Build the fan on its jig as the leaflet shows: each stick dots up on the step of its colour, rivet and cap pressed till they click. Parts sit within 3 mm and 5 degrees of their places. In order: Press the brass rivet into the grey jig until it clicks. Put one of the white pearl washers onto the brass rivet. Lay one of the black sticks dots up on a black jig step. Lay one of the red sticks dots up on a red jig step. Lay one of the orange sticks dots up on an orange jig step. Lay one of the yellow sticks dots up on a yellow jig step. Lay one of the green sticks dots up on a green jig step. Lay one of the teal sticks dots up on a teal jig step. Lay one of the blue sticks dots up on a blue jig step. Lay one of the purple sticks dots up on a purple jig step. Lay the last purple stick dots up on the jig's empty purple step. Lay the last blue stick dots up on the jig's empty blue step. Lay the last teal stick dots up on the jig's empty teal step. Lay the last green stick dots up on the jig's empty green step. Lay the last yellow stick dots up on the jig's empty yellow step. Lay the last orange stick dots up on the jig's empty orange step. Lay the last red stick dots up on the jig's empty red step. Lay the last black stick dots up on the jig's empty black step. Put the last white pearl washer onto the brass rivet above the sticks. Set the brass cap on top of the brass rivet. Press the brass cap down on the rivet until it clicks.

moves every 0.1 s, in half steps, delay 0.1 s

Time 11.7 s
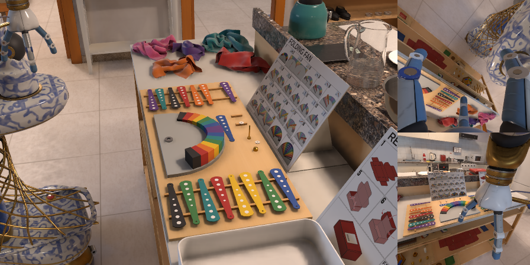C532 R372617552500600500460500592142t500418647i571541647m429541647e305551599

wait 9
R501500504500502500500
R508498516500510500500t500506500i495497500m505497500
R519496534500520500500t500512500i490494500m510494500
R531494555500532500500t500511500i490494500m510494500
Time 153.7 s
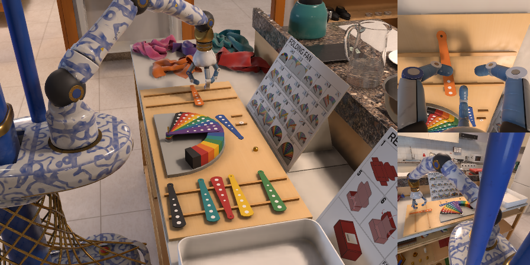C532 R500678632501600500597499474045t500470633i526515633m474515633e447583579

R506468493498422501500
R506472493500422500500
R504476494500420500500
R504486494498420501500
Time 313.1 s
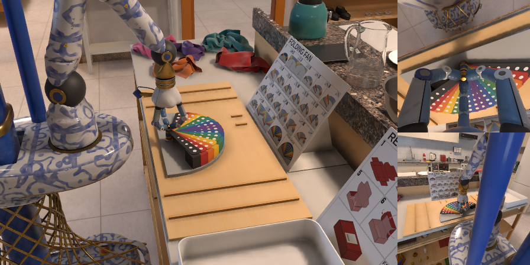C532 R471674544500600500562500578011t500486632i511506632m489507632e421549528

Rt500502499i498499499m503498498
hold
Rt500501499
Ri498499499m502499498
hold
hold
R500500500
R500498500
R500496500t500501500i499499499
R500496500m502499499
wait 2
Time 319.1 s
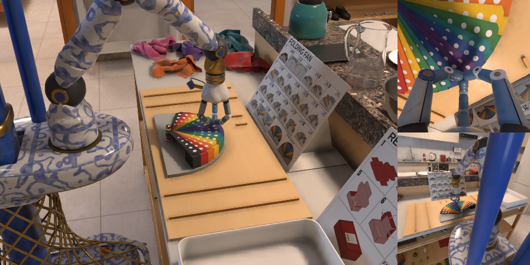C532 R508675552500600500588500547000t500491633i507503634m494503634e449561528

Rt500501499m504498498
R500506500t500503498i494497496m506497496
R500514500
R500516500t500503498
R500512500
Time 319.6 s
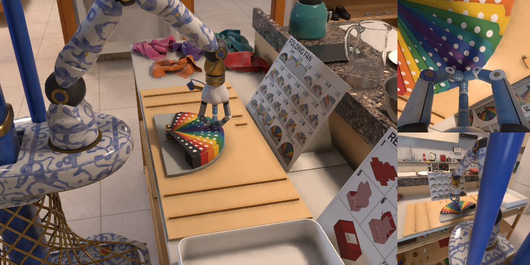C532 R508676552500600500588500547000t500492633i507504634m494503634e449562528

R501508497
R500504496
R500502494
R500500494
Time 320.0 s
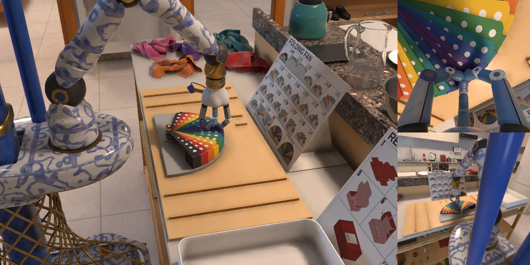C532 R508679551500600500588500547000t500492633i507504634m494503634e450563528

R500500494
R500500494
R502500493t500504497i492495494m508496494
R502500493t500501498i497498497m503499497
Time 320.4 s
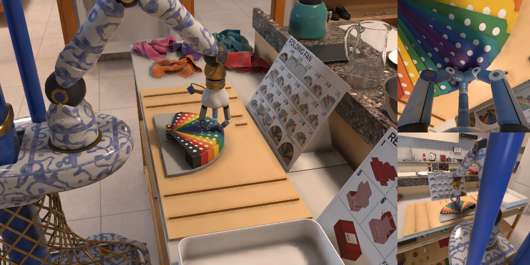C532 R508679550500600500588500547000t500493633i505503633m495502633e450563527

R500500496t500506494i490493490m510494490
R499498496t500503497i495496494m505496494
R500498500t500499500i500499499m500499499
R499496503t500499500
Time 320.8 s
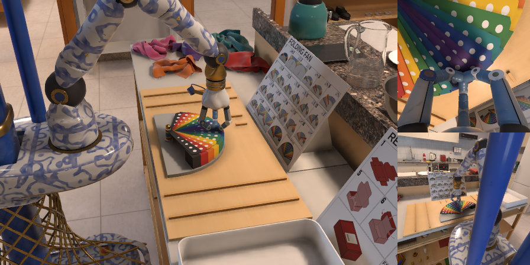C532 R508679549500600500588500547000t500493631i505501632m496501632e450563527

R500486504t500499500i500499499m500499499
R500474504m501499498
R499468503
R500468500
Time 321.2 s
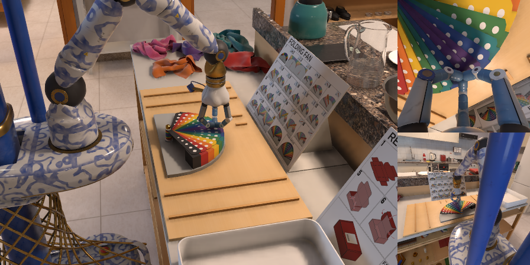C532 R508676550500600500588500547000t500490632i507502632m493502633e449562527

R500480500
Rt500500501i501500500m499500500
hold
Rt500501501
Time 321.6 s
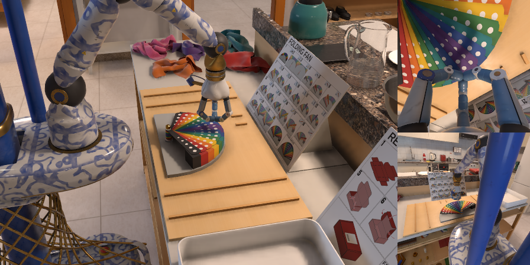C532 R508671550500600500588500547002t500490632i508502632m492503633e446560527

Ri500499500
Rt500502500
Rt500503500m501499500
Ri503500500m498501500
Rt500499499i501499499m499499499
Rt500500498i499498498m501498498
R500498500
R500490500t500495500i504501500m496502500
R498480501500498500500t500485501i514507501m485508501
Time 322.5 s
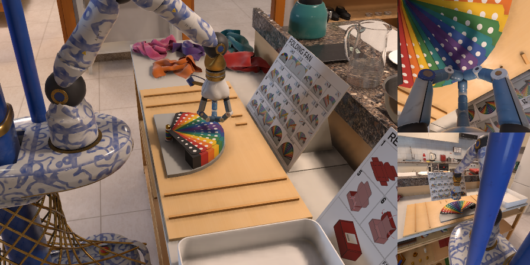C532 R508671550500600500588500547002t500491632i509502632m492502632e446560527

R487462499500490500500t500479502i520512501m480512501
R475444496500478500500t500482502
R462432495500464500500t500490501i509507500
R451424495501452502500m497503500
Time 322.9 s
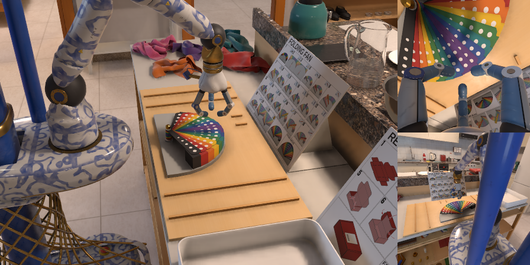C532 R505663549500600500584500555040t500471634i525511633m475512633e440556527

R442418494501446502500t500499499i501502500
R442418494499444503500t500501499
R447422494499446503500t500501499i500501500m500501500
R451430495501452502500
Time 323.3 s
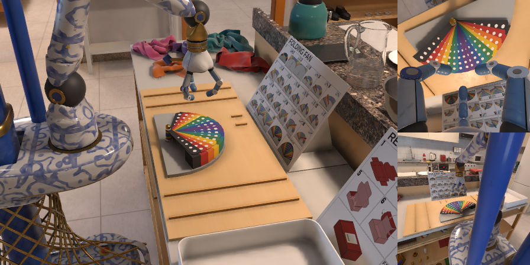C532 R494646548501600500557499582048t500467633i528515633m472515633e422549527

R464450496501466502500i499501500m501501500
R480472499499480503500
R493488498
hold
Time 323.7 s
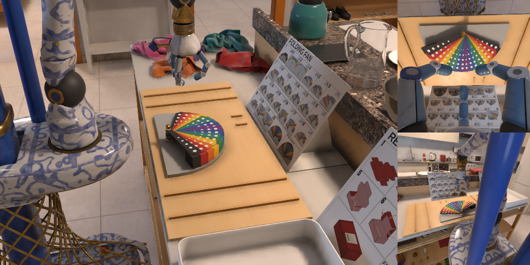C532 R486634547501600500533500595048t500468633i528516633m473516633e410547529

hold
hold
hold
R498500501
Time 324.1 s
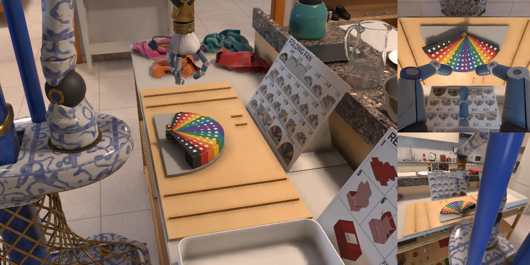C532 R485634547500600500532500595048t500468633i528516633m473516633e410547529

hold
hold
hold
hold
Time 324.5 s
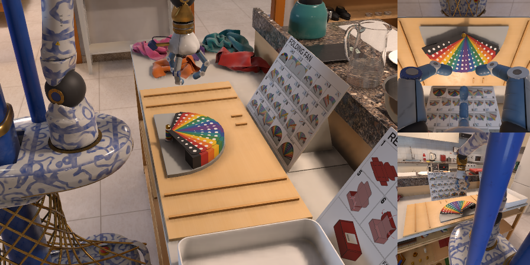C532 R485634547500600500532500595048t500468633i528516633m473516633e409547529

hold
hold
hold
hold
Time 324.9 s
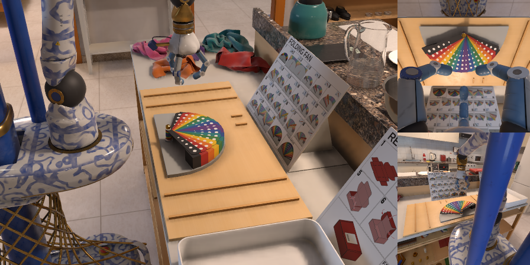C532 R485634547500600500532500595048t500468633i528516633m473516633e409547529

done
